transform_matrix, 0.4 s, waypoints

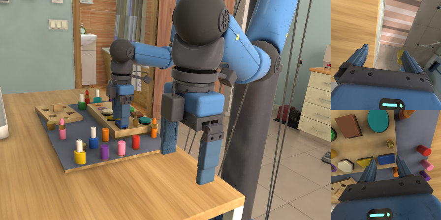R 410 -101 72, 0 0 -100, 0 100 0, 55. L 505 385 185, 0 0 -100, 0 100 0, 94. Base. Camera 761 705 409, -52 -79 -32, -85 53 7
right matrix: -1.000 0.004 -0.001 0.410 0.004 1.000 0.002 -0.101 0.001 0.002 -1.000 0.072; gripper: 0.055
left matrix: -1.000 0.000 0.001 0.505 0.000 1.000 0.001 0.385 -0.001 0.001 -1.000 0.185; gripper: 0.094
base: 0.000 0.000 0.000

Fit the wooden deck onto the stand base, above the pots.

right matrix: -0.998 -0.068 0.002 0.486 -0.068 0.998 -0.002 -0.239 -0.002 -0.002 -1.000 0.084; gripper: 0.025
left matrix: -1.000 0.000 0.002 0.505 0.000 1.000 0.001 0.385 -0.002 0.001 -1.000 0.185
